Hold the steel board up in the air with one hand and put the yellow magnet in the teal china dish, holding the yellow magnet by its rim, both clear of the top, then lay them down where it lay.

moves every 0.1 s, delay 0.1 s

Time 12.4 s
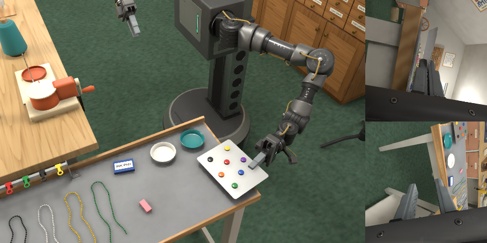C545 R455680547536564432529423443030e415642656 L555725421428501431499400499001e630687513

R505503494491500496500 L475466525499515501500
R505502494491500496500 L469466531499516501500
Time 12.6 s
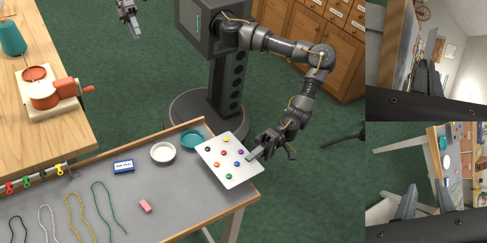C545 R456680545538559429527419448030e413646656 L550718425421501439499400500001e631683514

R505503494491500495500 L465466534500518501500
R505503494492500495500 L466466535500518501500
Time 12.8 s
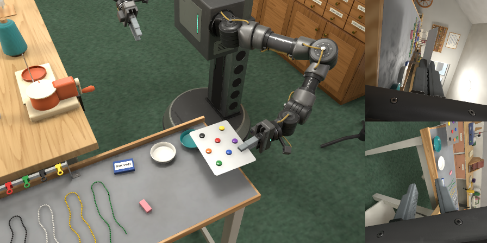C545 R457681544540553425525415453030e411650657 L543711432414501449499400500001e631678515

R504503494492500495500 L465468535500518501500
R505502494491500496500 L465470536500518501500
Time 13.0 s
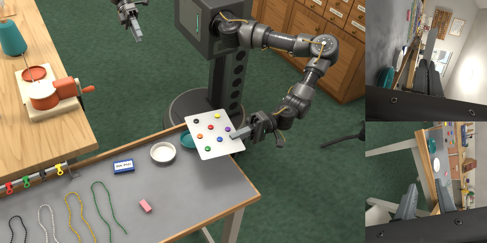C545 R458682543541548422522412458030e409654656 L536705439408501461499400500001e630675515

R505503494491500496500 L464475537500518502500
R505503494492500496500 L463480538500517502500
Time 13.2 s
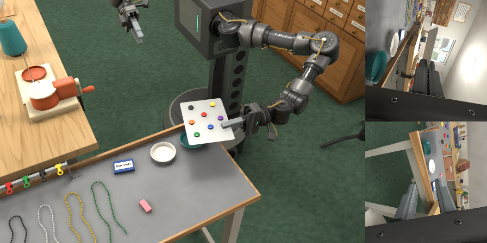C545 R459682541543541420519409463030e407659656 L528700447404501473499400500001e629672515

R504503494492500496500 L460484539500516501500
R504503494491500496500 L460487539500516501500
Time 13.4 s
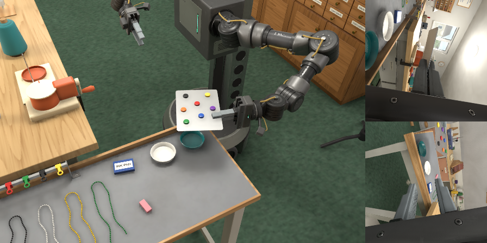C545 R460683540544536417517407468030e406663656 L520696454401500484499400500001e627671512

R504503495491500495500 L460488540500516501500
R505503495492500495500 L460489540500516501500
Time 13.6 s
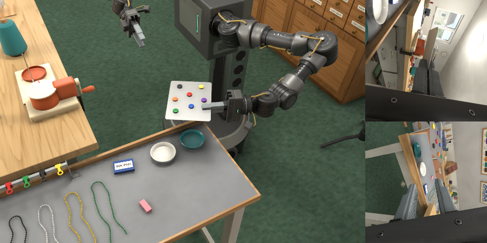C545 R461684539545529415514404474030e405668655 L512694463400500496500400500001e625671509

R505502494492500496500 L461489540500516501500
R505502494491500496500 L461489540500516501500
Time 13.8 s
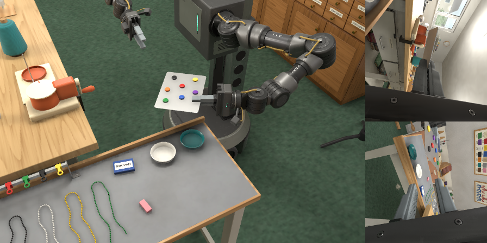C545 R462684538545523414511403480030e404673654 L504692471400500507500400501001e622671505

R505502494491499496500e499515496 L462488540501516500500
R505503495492499495500e500504498 L462489539501516500500
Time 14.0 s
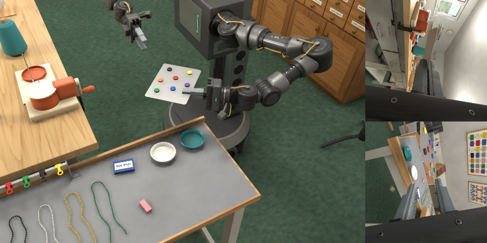C545 R463685536546516413508401486030e404677654 L495690479402501518499400501001e618672501

R505502494492500496500e503491495 L464489538501515501500
R505503494492500496500e504487494 L468490534500513501500
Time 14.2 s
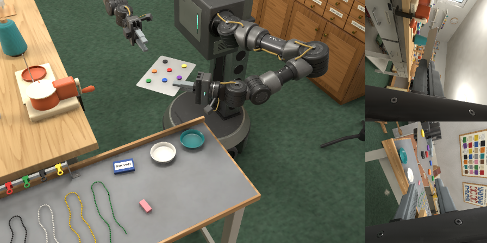C545 R464685535547510412504400491030e404675653 L488688487404501529499400500001e613675496

R506502491493500496500e507487487 L476491525500510501500
R508502487494500497500e508493482 L484494517500507501500
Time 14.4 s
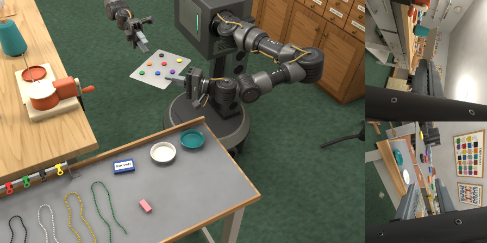C545 R465686533547504412502400496030e406672651 L482686492407501537500400501001e608677492

R512500479e510498476 L492497508
R514500475498500499500e512502472 L498498503501501500500
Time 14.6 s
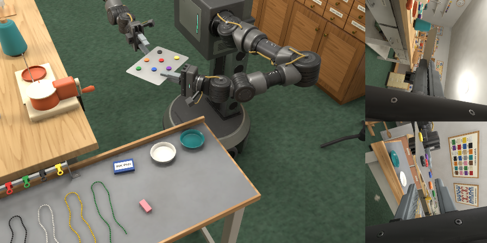C545 R468686529547501412501400499030e408672646 L480686494408500539500400501001e606678490

R514500475
R512500478
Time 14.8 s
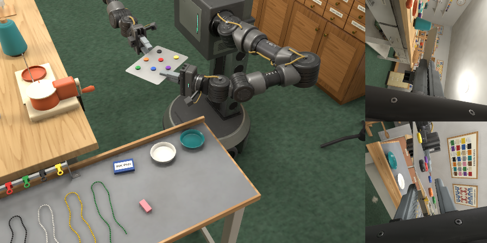C545 R471686524548500412500400500030e410672640 L480686494408501539500400501001e606678490

R508499485 L500499500501500501500
R505500491
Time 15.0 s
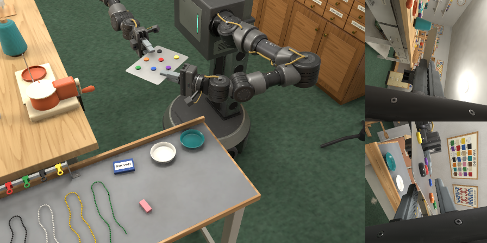C545 R473686520547500412500400500030e412673637 L480686494408500539500400500001e606678490

hold
L500499501
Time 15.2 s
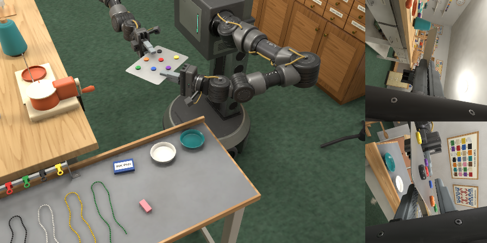C545 R473686519547500412500400500030e413673636 L480686494408500539500400500001e606679490

hold
hold
R500500500500500500470
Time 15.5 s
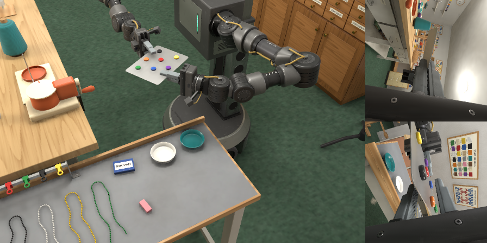C545 R473686519547500412500400500030e412673636 L480686494408500539500400500001e606679490

hold
hold
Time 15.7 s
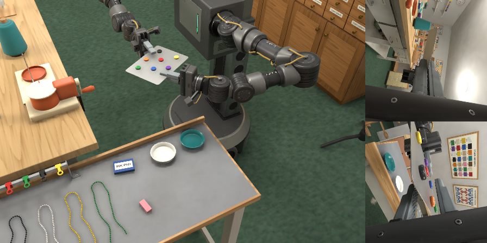C545 R473686519547500412500400500021e413673636 L480686494408500539500400500001e606679490

hold
hold
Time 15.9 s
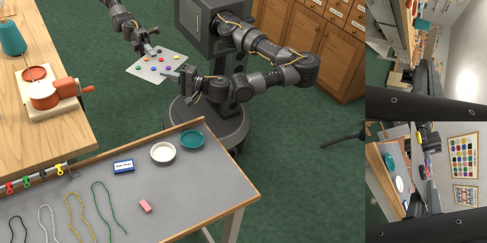C545 R473686519547500412500400500001e413673636 L480686494408500539500400500001e606679490

hold
L500499501500500500535
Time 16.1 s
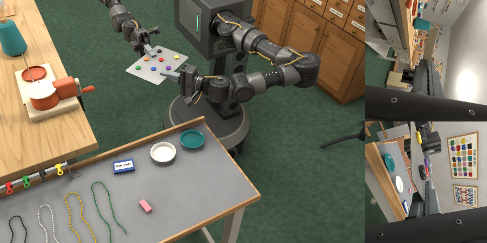C545 R473686519547500412500400500001e413673636 L480686494408500539500400500001e606679490

hold
hold
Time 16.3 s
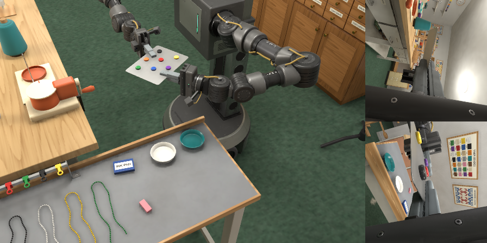C545 R473687519547500412500400500001e412673636 L480686494408500539500400500015e606678490

L500500500
hold
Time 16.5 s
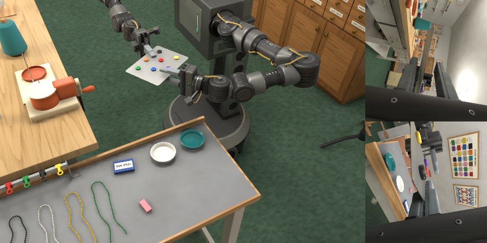C545 R473686519547501412500400499001e413673636 L480686494408500539500400500036e606678490

hold
hold
L505500499500500499500
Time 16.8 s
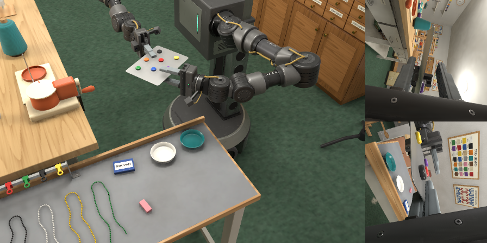C545 R473686519547501412500400499001e413673636 L480686494408500539500400500036e606679490

L511499496499500497500
L521499491498500495500
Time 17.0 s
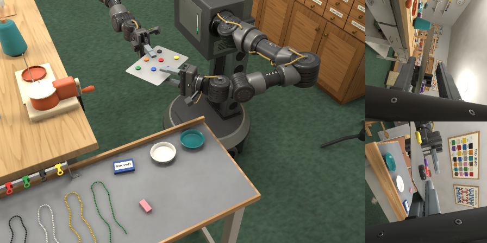C545 R473686519547501412500400499001e413673636 L481686494408501539499400500036e608677491

R501498501 L528498489497500493500
R501498501500500503500 L529498491496500491500
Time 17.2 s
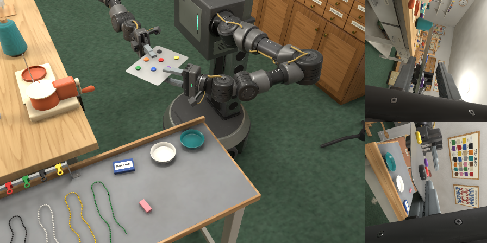C545 R473686519547501412500400499001e413673636 L486686492408505539495400502036e611675495

R501497500502500506500 L525497496495500489500
R501496500504500510500 L517497503494500486500e509486512
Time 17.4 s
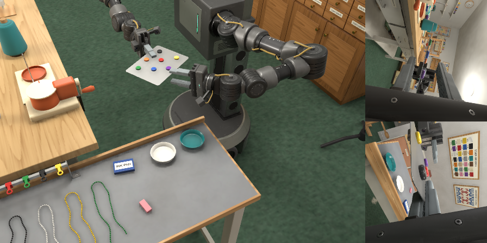C545 R473686519547503412503400499001e413670636 L492685490409513539488401505036e615671499

R502495500505500513500 L510497509493501484500e504483508
R502495500506500516500 L506497514493501484500
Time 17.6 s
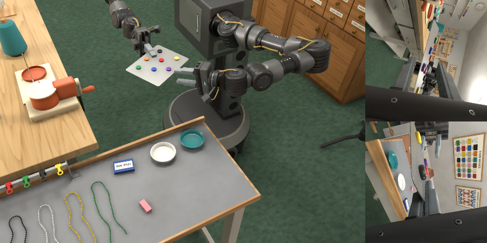C545 R473686519547510412511401495001e415663636 L495685491411524538478403509036e616668500

R502494500507500517500 L504498517493500483500
R502493500507500517500 L503500521492500483500
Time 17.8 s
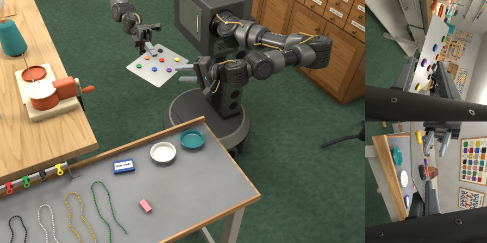C545 R474685519545520413523403490001e419654636 L496684494414535537467407514036e615663501

R502494500506500516500 L502503526492500483500
R500494500506500516500 L500506530493500484500
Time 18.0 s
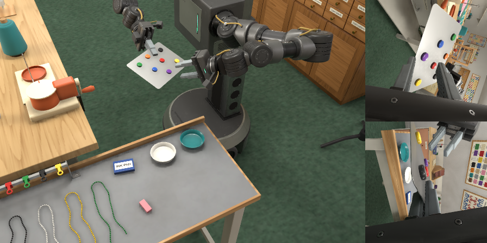C545 R474684519542529414534407485001e423647635 L497684498419548535456412519036e614658502

R500494500506501517500 L499507533493500484500
R501494500506501516500 L499508533493500485500
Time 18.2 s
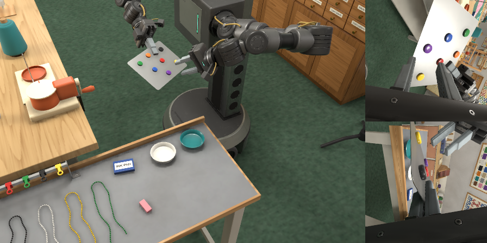C545 R474683519538538416545413481001e428639635 L496686505425558532446419523036e611652503

R502495500506500515500 L499507532494500486500
R500495500504500511500 L499505524496500489500
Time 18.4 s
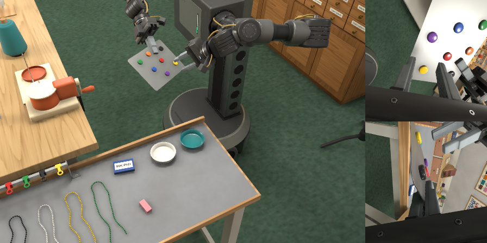C545 R475682518533546418554419476001e433634634 L496688511432567529438426526036e608645504

R500497501503500507500 L499503516497501493500
R499498501501500503500 L500501508499501497500
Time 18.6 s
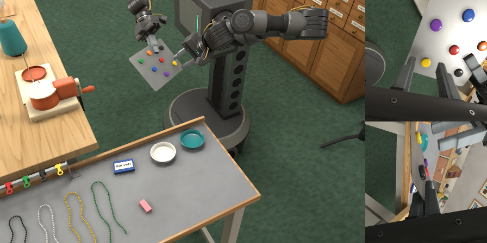C545 R475681519530551419560425474001e436631634 L496689516437573527432432528036e605640505

R500498500
hold
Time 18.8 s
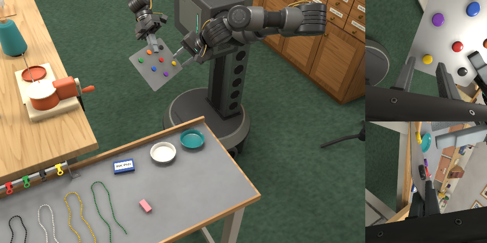C545 R475681519529553420562426473001e437630634 L496689517439574527432433529036e605639506

L500500500500500500500
L499500501500500500494
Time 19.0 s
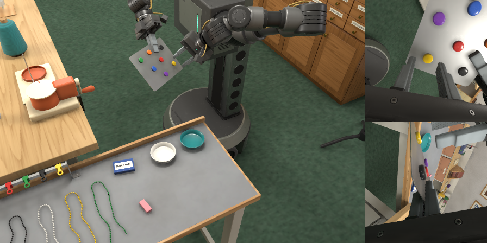C545 R475681518529553420562426473001e437630634 L496689517439574527432433529036e605639506

L498501502
R500499501499500500500 L496504503
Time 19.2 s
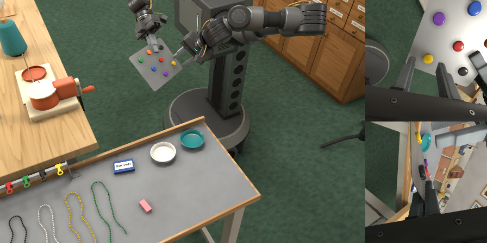C545 R475681519529553420562426473001e437630634 L496689517439574527432433529036e604639505

L494507504
R500499500 L492509506
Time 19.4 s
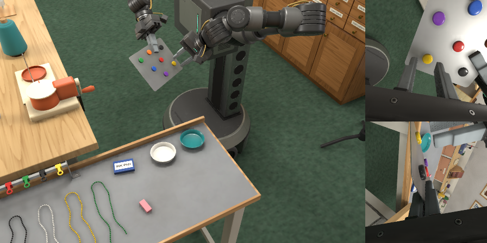C545 R475681519529552420562426474001e437630634 L495690518439574527432433529030e603639505

L491509506
L492508505
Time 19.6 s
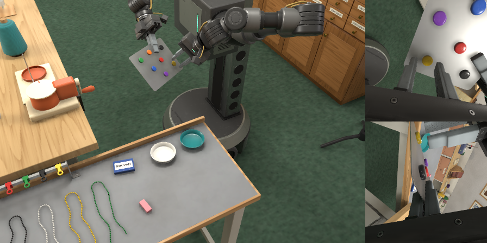C545 R475681518529552420562426474001e437630634 L493692519439574527432433529030e601639503

L495506503
L497504502
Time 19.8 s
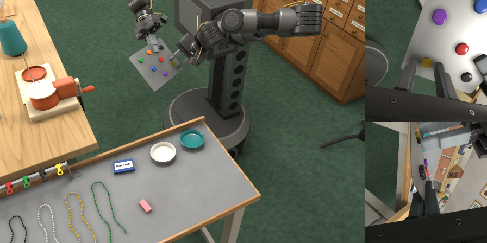C545 R475681518529552420562426474001e437630634 L491694520439574527432433529030e599638502

hold
hold
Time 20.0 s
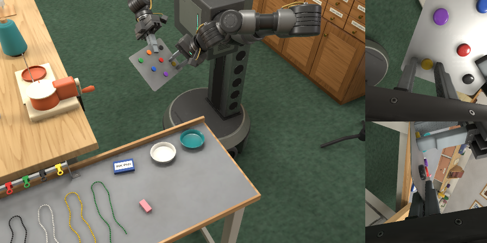C545 R474681519528553420562426473001e437630634 L491694520439574527432433529030e599638502

L500500501500500500487
hold
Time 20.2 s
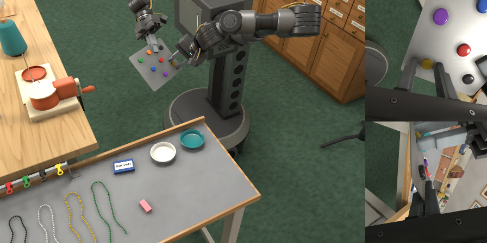C545 R474681519528553420562426473001e437630634 L491694520438574527432433529030e599638502

hold
hold
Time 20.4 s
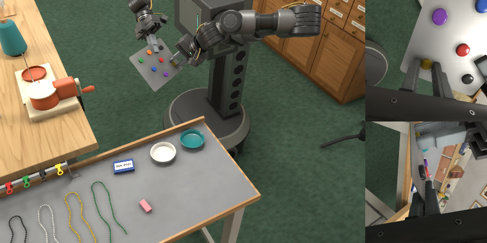C545 R474681518528553420562426474000e437630634 L491694520438574527432433529020e599639502

L500500500499500498500
L502499499497500493500
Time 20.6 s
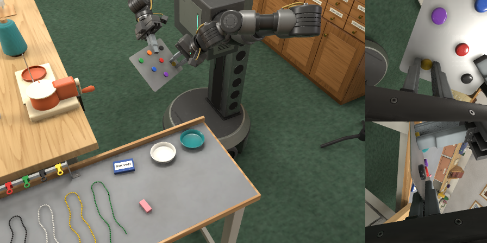C545 R475681518528553420562426474000e437630634 L491694520439574527432433529019e599638502

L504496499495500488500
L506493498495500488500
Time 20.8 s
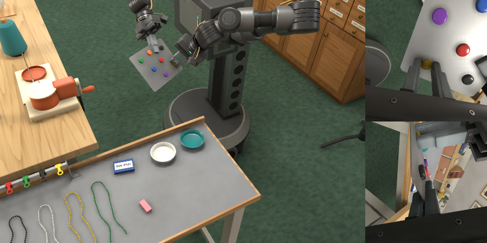C545 R475681518528552420562426474001e437630634 L492693520445580524426440531019e596632505

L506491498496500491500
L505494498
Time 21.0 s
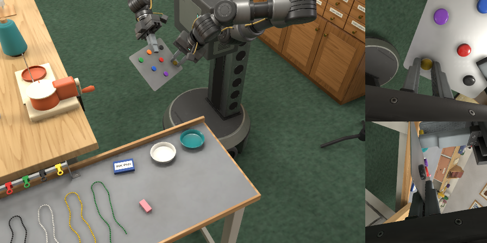C545 R474681519529552420562426474001e437630634 L493692519451584522423446533019e594627509

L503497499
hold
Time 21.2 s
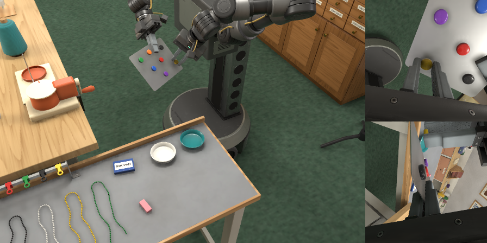C545 R475681518529552420562426474001e437630634 L494691519451585521422447533020e594626509

hold
hold
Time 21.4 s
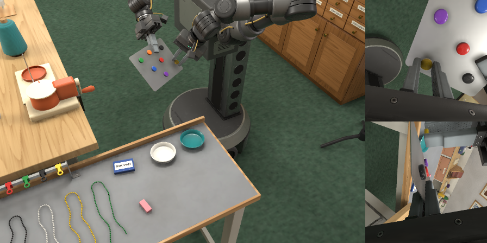C545 R475681518529552420562426474001e437630634 L494691519451585521422447533019e594626510

hold
L502501492499500498500
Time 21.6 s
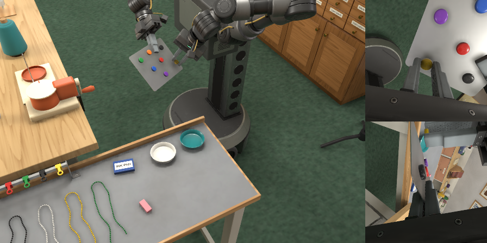C545 R475681519529552420562426474001e437630634 L494691519451585521422447533019e594626509

L504503482498500496500
L506505468497500493500
